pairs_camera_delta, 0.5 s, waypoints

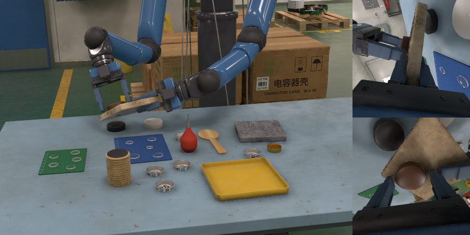R -188 -43 1568, 29 93 -20, 95 -31 -3, 74. L -113 -39 1564, -95 31 3, 31 95 -7, 23. Base. Camera 1372, -3 -94 -33

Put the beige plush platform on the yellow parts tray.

R: position x=-1 y=-3 z=+2 rotation rx=-26.0 ry=+8.4 rz=+0.6 | L: position x=+0 y=-1 z=+0 rotation rx=+0.0 ry=-0.1 rz=+0.3 grip=-23 | base forward=+0 left=+0 turn_left=+0.0
